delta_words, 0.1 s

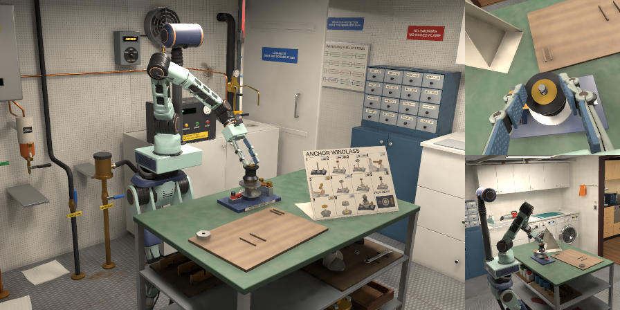R 94 581 1938, 47 74 -47, -71 1 -70, 56. Base. Camera 1640, 1 28 96, 100 -3 0

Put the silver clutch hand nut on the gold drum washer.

R right 0 tipaway 0
